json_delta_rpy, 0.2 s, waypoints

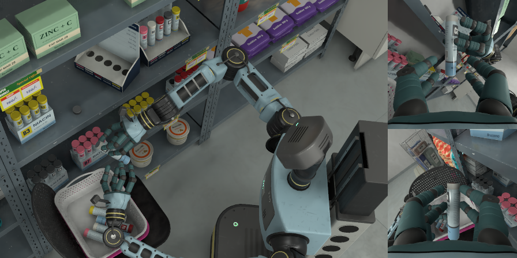R 631 -115 791, 77 47 -44, 32 -87 -38, 26, tips 19 -21 131, 19 21 132, -19 22 132, -19 -16 130. L 589 -69 735, 5 -97 24, -65 15 75, 53, tips 19 34 131, 19 -35 131, -19 -35 131, -19 35 131. Camera 429 714 2256, -4 -53 -84, -99 -7 9

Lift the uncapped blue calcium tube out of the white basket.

{"right": {"position": {"x": -0.1, "y": -0.1, "z": 0.2}, "grip": 0.22, "thumb": {"thumb_x": 0.0, "thumb_y": 0.2, "thumb_z": 0.2}, "index": {"index_x": 0.0, "index_y": -1.3, "index_z": -0.2}, "middle": {"middle_x": 0.0, "middle_y": -10.9, "middle_z": -3.4}, "ring": {"ring_x": 0.0, "ring_y": 11.0, "ring_z": -3.5}}, "left": {"position": {"x": 1.7, "y": -20.8, "z": 2.0}, "rotation": {"roll": 0.7, "pitch": -1.0, "yaw": -0.5}, "grip": 0.39, "thumb": {"thumb_x": 0.0, "thumb_y": -5.1, "thumb_z": 0.0}, "index": {"index_x": 0.0, "index_y": 5.1, "index_z": 0.0}, "middle": {"middle_x": 0.0, "middle_y": 5.1, "middle_z": 0.0}, "ring": {"ring_x": 0.0, "ring_y": -5.1, "ring_z": 0.0}}}
